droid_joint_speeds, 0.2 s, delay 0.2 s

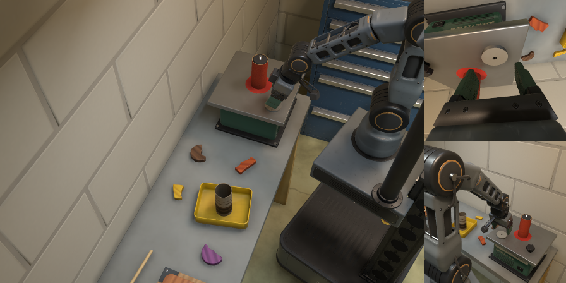R joints -21 -7 136 -1 31 2, 383 123 215, 32 11 -94, -35 94 -1, 70. Torso joints 479. Camera -132 1011 1287, 41 -45 -79, -77 -64 -4

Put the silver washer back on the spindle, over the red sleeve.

[0.00, 0.00, 0.00, 0.00, 0.00, 0.00, 0.26, 0.000]
